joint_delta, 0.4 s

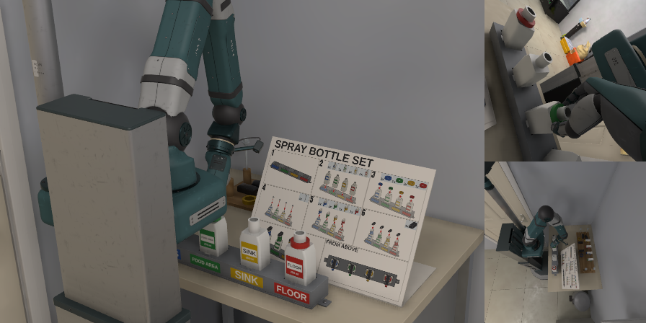R joints -11 29 140 51 160, 243 35 142, -11 19 -98, -89 -46 1, 23, tips 15 20 124, 15 72 125, 6 44 68. Torso joints 743. Base. Camera -944 -948 889, 74 56 -38, 59 -81 -4

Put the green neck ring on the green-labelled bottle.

R500500500500500502t499498500i500502500m500500500 B500500500
